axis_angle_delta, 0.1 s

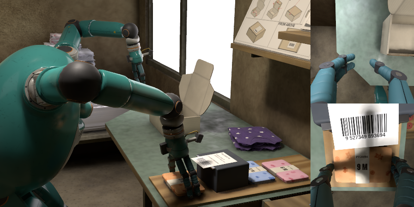R 445 -364 34, 18 5 -98, 22 -98 -1, 126, tips 0 -76 145, 12 76 145, -12 75 146. L 412 383 165, 21 3 -98, 15 -99 0, 34, tips 0 26 145, 12 -25 147, -12 -25 147. Base. Camera 212 -1409 571, 14 95 -27, 99 -15 0

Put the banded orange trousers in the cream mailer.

right position: 0.0 0.0 1.7; rotation: 0.69 -0.56 -0.46 0.1; gripper: 11.7; thumb: 0.0 1.0 0.4; index: 0.0 -0.7 0.3; middle: 0.0 -1.0 0.4
left position: 0.0 0.0 0.0; gripper: 3.4; thumb: 0.0 0.1 0.0; index: 0.0 -0.1 0.0; middle: 0.0 -0.1 0.0
